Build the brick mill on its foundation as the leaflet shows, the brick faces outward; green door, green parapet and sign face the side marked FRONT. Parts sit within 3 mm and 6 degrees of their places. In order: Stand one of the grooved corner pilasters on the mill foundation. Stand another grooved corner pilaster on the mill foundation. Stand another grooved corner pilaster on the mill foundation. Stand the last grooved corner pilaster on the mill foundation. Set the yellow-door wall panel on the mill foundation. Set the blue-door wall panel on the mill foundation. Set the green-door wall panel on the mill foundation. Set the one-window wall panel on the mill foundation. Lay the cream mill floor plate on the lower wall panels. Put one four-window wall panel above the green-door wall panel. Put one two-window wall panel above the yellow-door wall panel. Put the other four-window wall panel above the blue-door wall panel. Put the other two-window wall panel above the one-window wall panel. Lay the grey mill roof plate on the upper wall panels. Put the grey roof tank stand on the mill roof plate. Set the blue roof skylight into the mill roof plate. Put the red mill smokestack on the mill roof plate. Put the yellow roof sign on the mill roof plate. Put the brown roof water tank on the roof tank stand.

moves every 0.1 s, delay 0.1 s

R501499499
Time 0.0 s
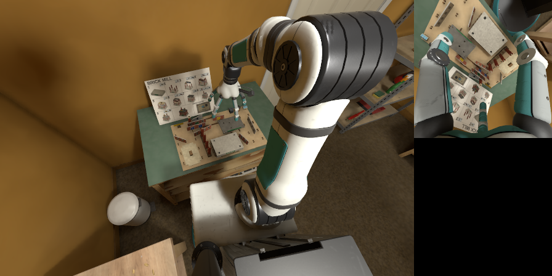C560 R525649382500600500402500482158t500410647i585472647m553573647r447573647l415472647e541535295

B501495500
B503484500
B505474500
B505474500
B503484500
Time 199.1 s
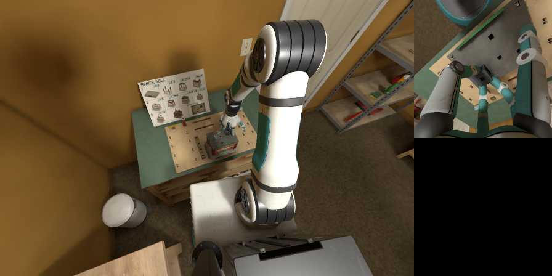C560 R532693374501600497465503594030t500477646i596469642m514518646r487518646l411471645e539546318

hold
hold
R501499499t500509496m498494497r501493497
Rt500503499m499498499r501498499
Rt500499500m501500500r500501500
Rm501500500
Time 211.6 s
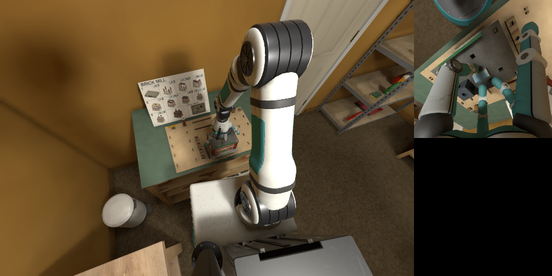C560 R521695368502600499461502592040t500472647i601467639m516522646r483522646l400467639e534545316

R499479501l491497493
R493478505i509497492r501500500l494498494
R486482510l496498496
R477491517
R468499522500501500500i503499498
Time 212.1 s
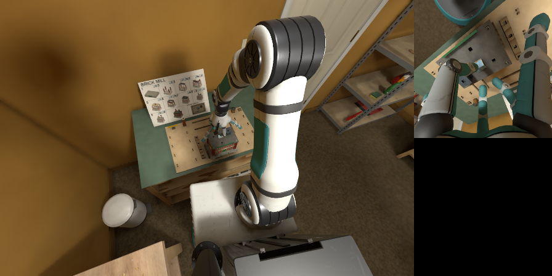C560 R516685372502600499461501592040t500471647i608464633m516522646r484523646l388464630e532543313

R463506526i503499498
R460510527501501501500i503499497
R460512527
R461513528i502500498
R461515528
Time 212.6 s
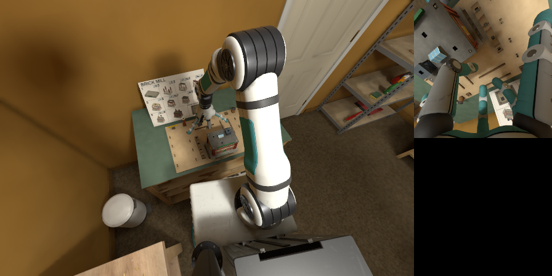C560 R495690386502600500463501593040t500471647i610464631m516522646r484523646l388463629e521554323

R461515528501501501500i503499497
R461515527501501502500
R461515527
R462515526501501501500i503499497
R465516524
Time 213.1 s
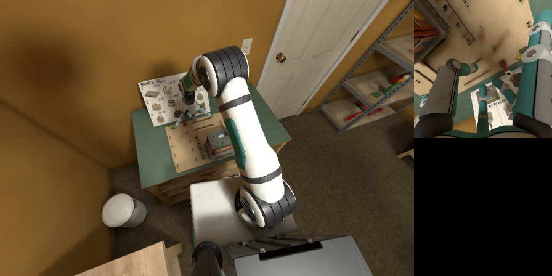C560 R474698400501600500464501593040t500471647i611464631m516522646r484523646l388463629e510571333

R473515519
R481514514
R490510507
R497507502
hold
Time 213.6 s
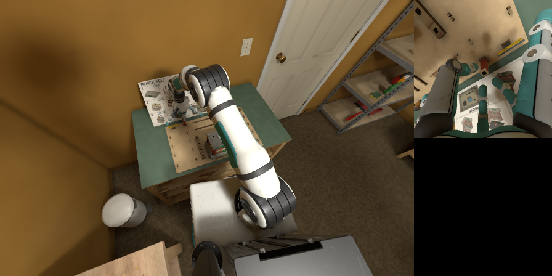C560 R462706408501600500464500593040t500471647i611464630m516522646r484523646l388463629e504583337

R501500500
hold
hold
R501503499t500502500i501500499m499499500r500499500
R501507499t500505500m497496500r502496500
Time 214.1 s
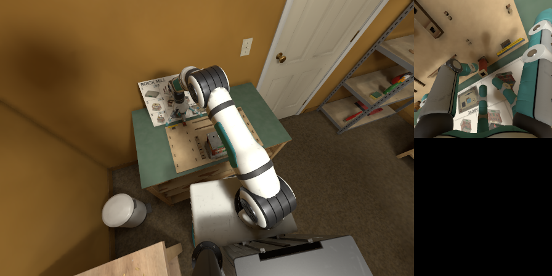C560 R462707408500600500464500593040t500472647i611464631m516522646r484523646l388463629e504583338

R501511499t500505500
R501514499t500502499m499499499r501499499
R501513499t500506497i501500499m497496498r503496498l503501503
R502509499t500501500i503499497m500500501r500501500l499500500
Rt500503500i502499498m499498500r501498500l501500501
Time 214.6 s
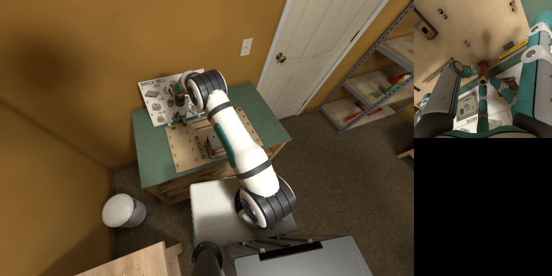C560 R462714408500600500464500593028t500479645i610465632m513518646r487518645l389464630e503588339

R501500500t500504499i499500500m498497499r503497499l505502504
Rt500498501i503499497m500501500r500500501l499500499
R501499499
Rt500499501m500501501r499501501
Rt500504501m498497501r502497501
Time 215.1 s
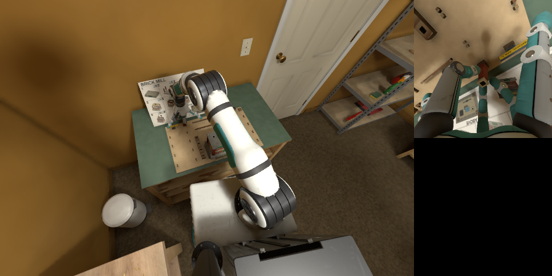C560 R462714408500600500464500593029t500478647i610464632m513518646r487518646l388464629e503588339

Rt500505500
Rt500505500m497496500r503496500
Rt500506500m497495500r504495500
Rt500505500m497495500r504495500
Rt500505500m497495500r504495500
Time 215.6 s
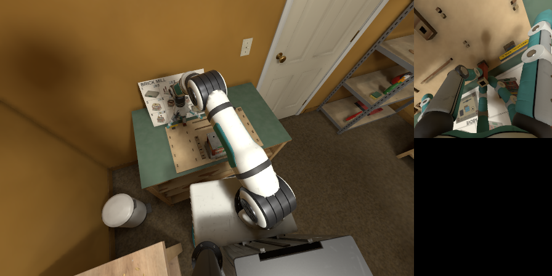C560 R462714408500600500464500593015t500486647i611464631m509513647r491513648l387463629e503588339

Rt500503498m498498498r502497498
Rt500507496i500500499m496495496r503495496l503501503
Rt500511493i497501503m495492494r505492494l506502505
Rt500511493i494502505m494492494r506492494l506502505
Ri494502505m495492495l506502505
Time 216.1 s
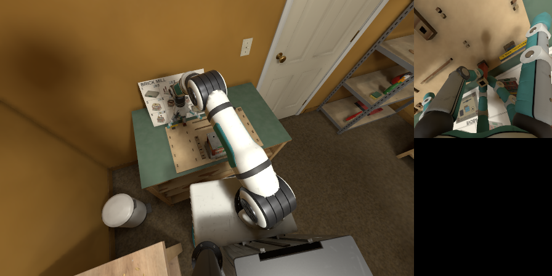C560 R462714408500600500464500593012t500487646i607465635m508512646r492512647l392465633e503588339

Ri494502504l506502505
Ri495502504r505492495l506502505
Ri496501503l506502504
R501498499i495501503l506502504
R501495499i499500501l507502504
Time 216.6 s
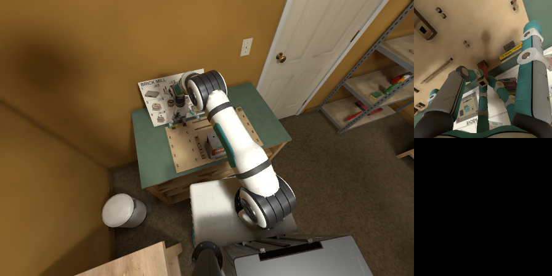C560 R462714408500600500464500593012t500487646i599468641m508512646r492512646l401468640e503588339

R502490498l507502504
R505483495i499501500m496492495
R510478492i499501500r504492495l505502502
R518474485i498501501l504501502
R524472479i495501502l503501501
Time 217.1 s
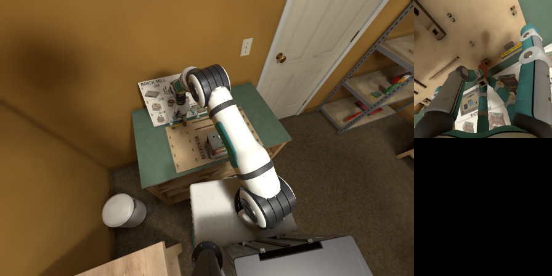C560 R466706405500600501464499593012t500487646i597469641m508512646r492512646l409470644e506578336

R529472474
R532474472i495502503
R534475471i496502502
R535474470
R534474470499500500500
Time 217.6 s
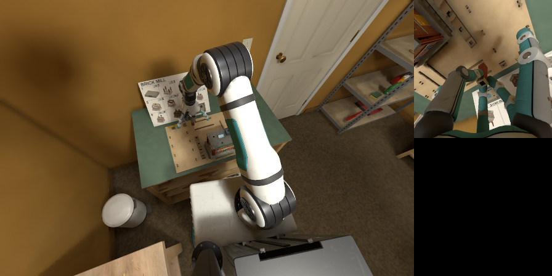C560 R482692391500600501464499593012t500487646i590471645m508512646r492512646l411471645e517558325

R534474470
R534475470
R534476470
R535479470
R534482471
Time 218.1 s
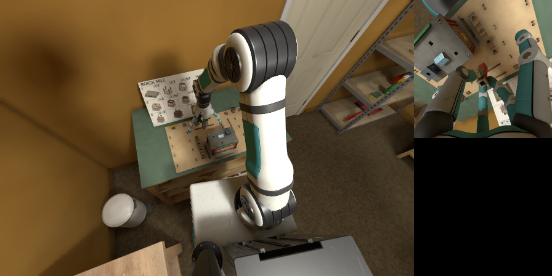C560 R500679376500600501464499593012t500487646i589471645m508512646r492512646l411471645e528543311

R530489474
R524497479
R516506486
R510511492
R505511496
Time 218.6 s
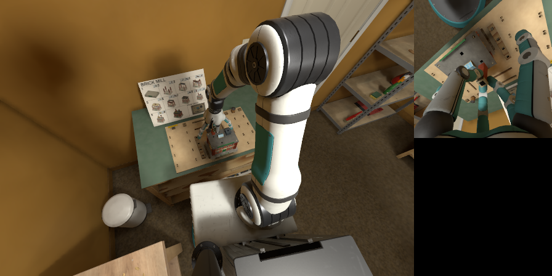C560 R511679367500600500464500593012t500487646i589471645m508512646r492512646l411471645e533539305

R502508499
R501504499
hold
Rt500511494m497492496
hold
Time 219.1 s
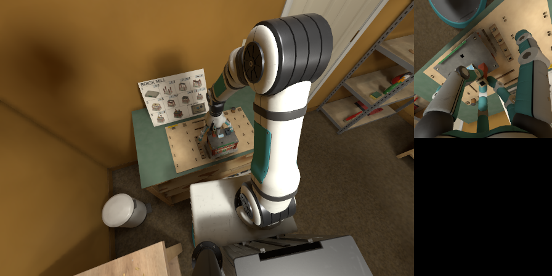C560 R512682367500600500464500593012t500487646i589471645m508512646r492512646l411471645e533540306

hold
R501500500
R501501500499500500500
R500502500498499499500
R500503500
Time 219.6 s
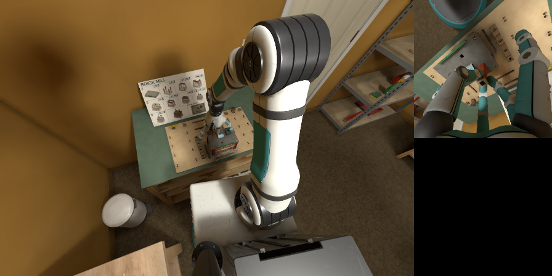C560 R511683367501600498464502593012t500487646i589471645m509512646r492512646l411471645e532541308

R501503500
R502503499
R502504498
R501504499
R501503499
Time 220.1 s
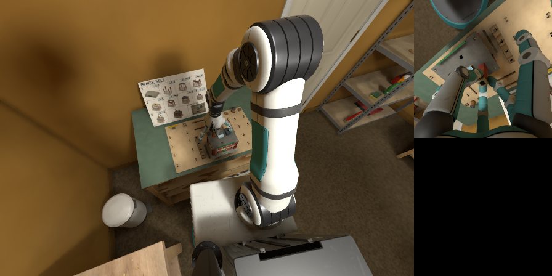C560 R511685367501600498464502593012t500487646i589471645m509512646r492512646l411471645e532542309

R501502499
R501501499
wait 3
Rt500506497m498496498r502496498
R501500499t500501500m500499500r500499500
Rt500499500m500501500r500501500
Rm501501500r500501500
Rt500499499r499501499
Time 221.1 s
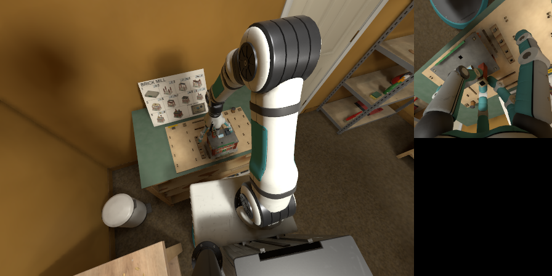C560 R511685367501600498463502593015t500485647i589471645m509513646r491513647l411471645e531542310

Rt500499500i502499499m501501500l498500499
Rt500494500i503499499m504504500r496504500l497499499
R501498499t500493500i512496493l487496493
R501495499t500495500i515495491m502503500l484495490
R501491499t500499500i514495490l485495490
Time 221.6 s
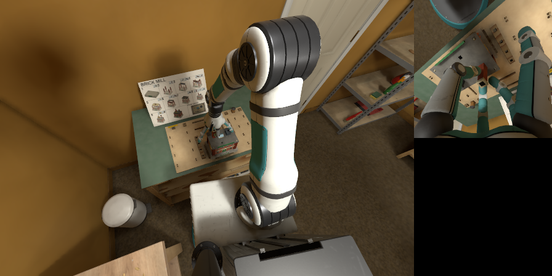C560 R511685367501600498463502593026t500478646i599468640m512516646r488517646l400468639e532542309

R501484499500499500500i512496491l489496492
R500479499500497500500i508497493l493498494
R495477503500492500500i505498495l496499496
R489481506500484499500l498499498
R481490510500474499500i502499499
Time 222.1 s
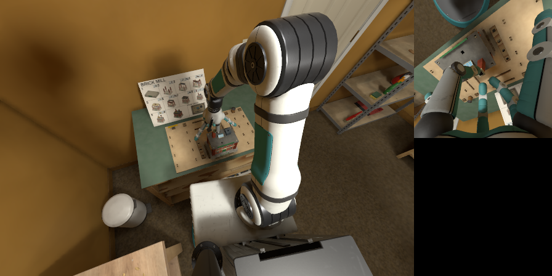C560 R508675368502600499452502588026t500479646i611464630m512517646r487517646l391465633e532539304

R475499513500466499500
R471508515499460498500
R469513516499457498500l499500499
R468517517499457498500
R468519517499457498500
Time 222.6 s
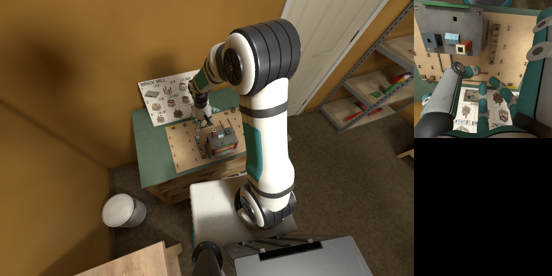C560 R493680376506600500406506534026t500479646i613463629m512517646r487517646l388464630e523546312

R468520516499457498500
R468520516498457498500l498499498
R468520516498456498500
R469520517498456498500
R469520517497457497500l499500499
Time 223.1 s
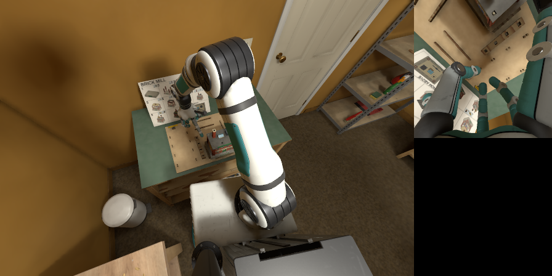C560 R475691385510599502411510455026t500479646i613463629m512517646r487517646l387463629e510559322

R468520516497457497500
R468521516496457497500
R468521516496457497500
R469520517496457496500
R468520516496457496500
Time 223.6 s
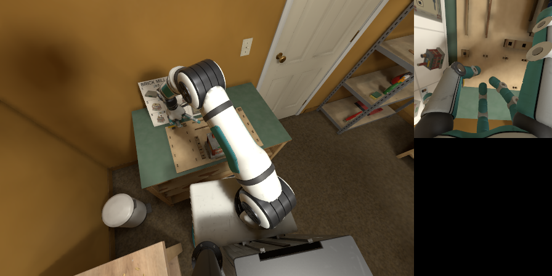C560 R457703394515599505471509405026t500479646i613463629m512517646r487517646l389464631e498577329

R470521516495459496500
R473521514495462497500l498499498
R479519511496470498500
R485517507498479498500
R493512503499489499500
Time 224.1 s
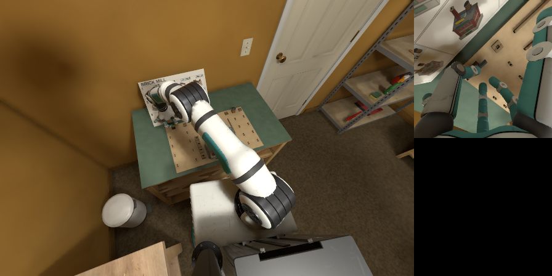C560 R444714401519598507532501405026t500479646i613463629m512517646r487517646l387463629e490596332

R498508501500496500500
R501503501500499501500
hold
hold
hold
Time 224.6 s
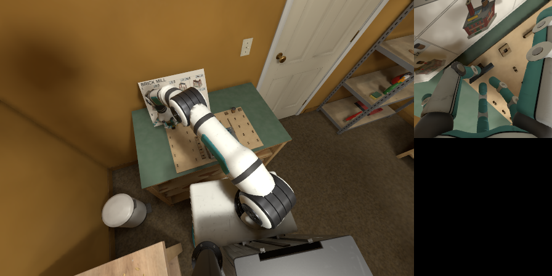C560 R443716401518598507536500407026t500479646i613463629m512517646r487517646l387463629e489599333

R501501498t500503500m498498500r502498500
R501505499t500502499m499498499r501499499l501500501
R501510499t500506498i496502503m497496498r503496498l502501502
R501512499t500501500i500501500m499499500r501498500l500501500
R501510499t500501500m499499500r501499500
R501507499t500498501i503499498m501501501r499501501l499500499
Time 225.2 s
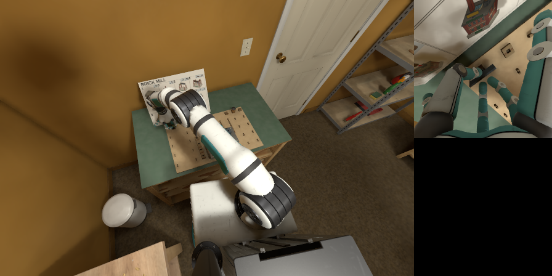C560 R443721401518598507535500406019t500483646i611464631m510514646r489514646l388464630e488603333

Rt500501500i501499499m500499500r501500500
Rt500504498i497501503m498497498r502497498l503500502
Rt500499500i499500500m501500500r500501500l500499500
Rt500498501i501500499m501501501r499501501
R501499499t500498502m501501502
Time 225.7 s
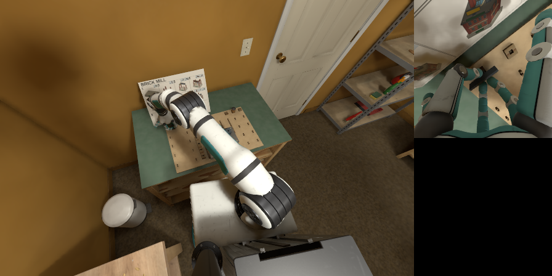C560 R443722401518598507535500406017t500484645i611464631m510513645r490514645l388463630e488604333

Rt500503501m498498501r501498501
Rt500504500m497496500r502497500
Rt500505500m496496500r503496500
Rt500505500m497496500r503496500
Rt500505500m497496500r503496500
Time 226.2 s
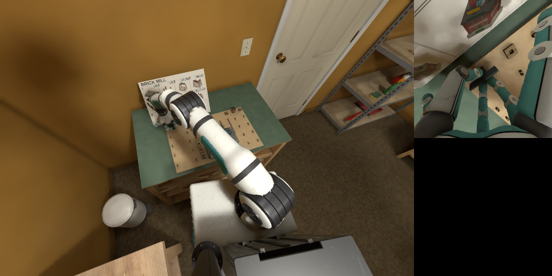C560 R443723401518598507535500406011t500487647i613464629m508511647r491512647l387463629e488604333

Rt500505500m497495500r503496500
Rt500505500m496494501r503495500
Rt500500499m496496501r504495500
Rt500503497i499500501m496496496r503497497
Rt500507495i496501504m495494493r504495495l503501503
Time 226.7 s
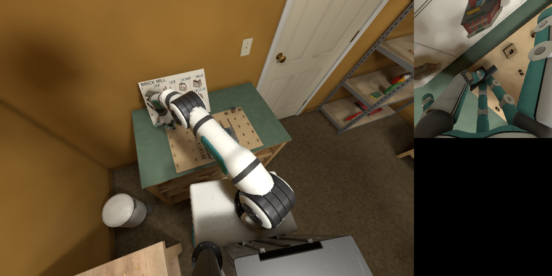C560 R443722401518598507535500406004t500490647i613464629m506507650r493508649l387463629e488604333

Rt500510495i494502505m494494493r505495494l507502506
Rt500508496i494502505l507503506
Ri494502505m494493495r506494496l506502505
Ri494502505r506493495l506502505
Ri494502505l506502505
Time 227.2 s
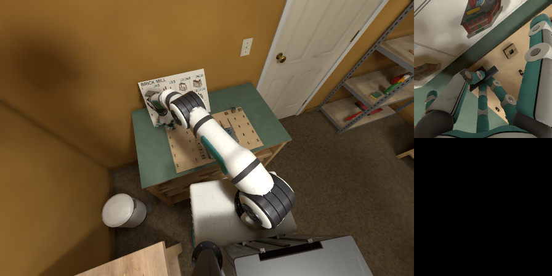C560 R443723401518598507535500406003t500492646i606466635m506508648r493509647l395466636e488604333

Ri494502504l506502504
R502498499i494502504l503501502
R502495499i495502503
R502490499i494502503l503501502
R505483497
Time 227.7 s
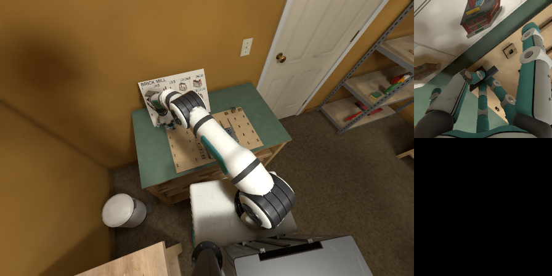C560 R443721401518598507535500406003t500492646i597469641m506508648r493508647l401468640e489602333

R510478493i495501502m495493495
R518473489i495501502r507494495
R525471485
R530471482
R534472480r505494496
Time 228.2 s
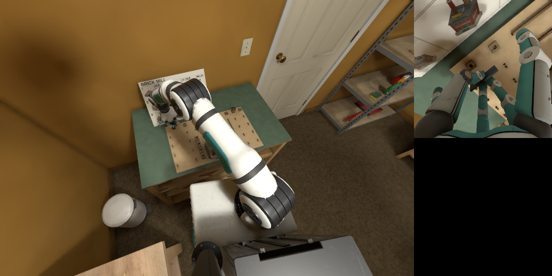C560 R451709396518598507535501406003t500492646i590471645m506507648r494509647l404469642e494583330

R536472479
R536472479
R535472479
R535472479
R535472479
